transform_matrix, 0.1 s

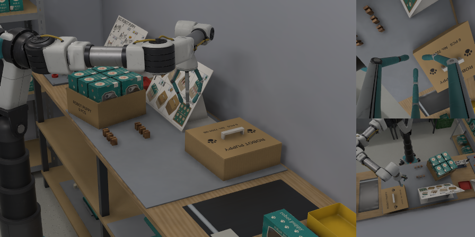R 534 -430 223, 8 1 -100, 8 -100 0, 41, tips 0 -27 200, 23 14 199, -23 14 200. Base. Camera -1101 -1558 1044, 74 53 -41, 59 -81 1
matrix: 0.993 0.085 0.081 0.534 0.085 -0.996 0.008 -0.430 0.081 -0.001 -0.997 0.223; gripper: 0.041; thumb: 0.000 -0.027 0.200; index: 0.023 0.014 0.199; middle: -0.023 0.014 0.200
base: 0.000 0.000 0.000

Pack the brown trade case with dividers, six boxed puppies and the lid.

matrix: 0.984 -0.176 0.036 0.556 -0.176 -0.984 -0.006 -0.522 0.037 -0.001 -0.999 0.207; gripper: 0.042; thumb: 0.000 -0.028 0.200; index: 0.023 0.014 0.200
